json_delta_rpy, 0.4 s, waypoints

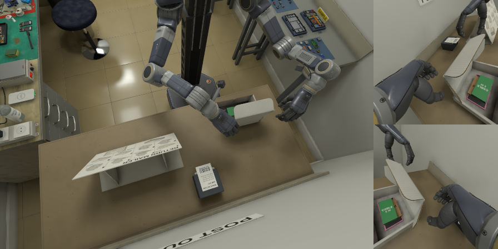R 634 -94 214, -10 31 -95, 83 54 9, 50, tips 15 14 124, 21 79 126, 4 79 125, -12 80 122, -27 82 109. L 640 172 204, -11 -30 -95, -81 59 -9, 50, tips 15 -14 124, 21 -79 125, 4 -80 125, -13 -80 122, -27 -82 109. Base. Camera 858 -378 983, -33 13 -94, 28 96 3

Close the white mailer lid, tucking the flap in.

{"right": {"position": {"x": -11.4, "y": 8.3, "z": -24.9}, "rotation": {"roll": 0.0, "pitch": -0.3, "yaw": -0.3}, "thumb": {"thumb_x": 0.2, "thumb_y": 0.2, "thumb_z": 0.7}, "middle": {"middle_x": 0.0, "middle_y": -0.1, "middle_z": 0.0}, "ring": {"ring_x": 0.0, "ring_y": -0.2, "ring_z": 0.0}, "little": {"little_x": -0.1, "little_y": 0.1, "little_z": 0.0}}, "left": {"position": {"x": -9.3, "y": -4.8, "z": -14.5}, "rotation": {"roll": 0.0, "pitch": -0.3, "yaw": 0.0}, "thumb": {"thumb_x": -0.3, "thumb_y": -0.5, "thumb_z": 0.0}, "index": {"index_x": -0.2, "index_y": 0.4, "index_z": 0.0}, "middle": {"middle_x": 0.0, "middle_y": 0.1, "middle_z": 0.0}, "ring": {"ring_x": 0.0, "ring_y": 0.2, "ring_z": 0.0}, "little": {"little_x": -0.1, "little_y": 0.0, "little_z": 0.0}}, "base": {"forward": 0.0, "left": 0.1, "turn_left": 0.0}}
